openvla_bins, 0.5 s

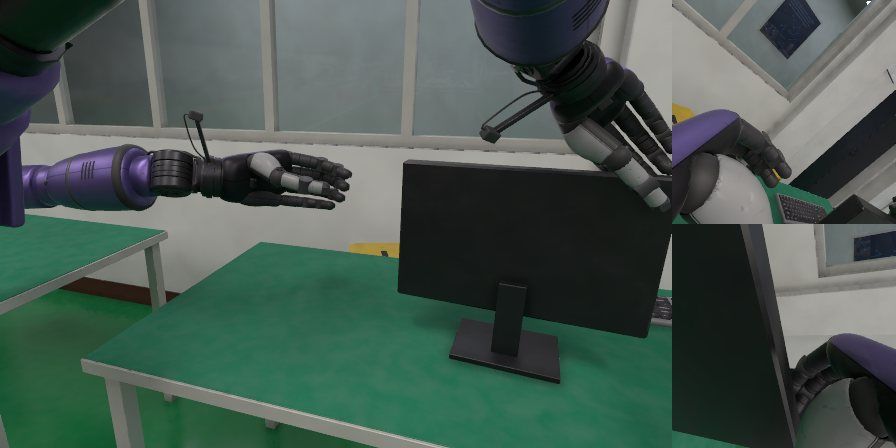R 517 -57 732, 66 75 -5, 38 -28 88, 85, tips 26 27 217, 37 139 219, 7 138 219, -22 137 213, -48 141 192. L -12 -92 953, 91 26 -31, -38 27 -88, 90, tips 26 -24 217, 37 -140 219, 7 -141 219, -22 -141 213, -48 -144 192. Camera 1264, 0 -96 -29

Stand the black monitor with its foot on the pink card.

108 62 117 127 137 131 136 128 128 128 128 128 128 128 128 128 128 129 128 128 128 128 128 128 128 128 128 128 138 128 128 128 128 128 128 128 128 128 128 128 128 128 128 128
